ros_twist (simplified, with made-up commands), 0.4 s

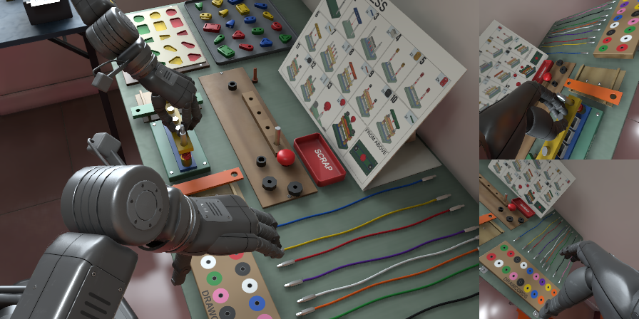R 438 -256 246, 0 0 -100, 97 25 0, 96, tips 15 -12 123, 21 106 124, 4 106 125, -13 107 122, -28 104 102. L 447 142 97, 1 0 -100, -87 50 -1, 5, tips 15 -36 124, 24 -54 125, 6 -58 125, -10 -43 56, -22 -42 51. Camera 377 -574 784, 18 64 -74, 96 -28 -1

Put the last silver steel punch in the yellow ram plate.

right_twist: {linear: {x: 0.000, y: 0.000, z: 0.000}, angular: {x: 0.00, y: 0.00, z: 0.00}}
right_gripper: {position: 0.096}
right_thumb: {thumb_x: 0.000, thumb_y: 0.000, thumb_z: 0.000}
right_index: {index_x: 0.000, index_y: 0.000, index_z: 0.000}
right_middle: {middle_x: 0.000, middle_y: 0.000, middle_z: 0.000}
right_ring: {ring_x: 0.000, ring_y: 0.000, ring_z: 0.000}
right_little: {little_x: 0.000, little_y: 0.000, little_z: 0.000}
left_twist: {linear: {x: 0.000, y: 0.000, z: 0.000}, angular: {x: 0.00, y: 0.00, z: 0.00}}
left_gripper: {position: 0.011}
left_thumb: {thumb_x: 0.000, thumb_y: 0.015, thumb_z: 0.003}
left_index: {index_x: 0.001, index_y: -0.013, index_z: 0.003}
left_middle: {middle_x: 0.000, middle_y: -0.012, middle_z: 0.003}
left_ring: {ring_x: 0.000, ring_y: 0.000, ring_z: 0.000}
left_little: {little_x: 0.000, little_y: 0.000, little_z: 0.000}
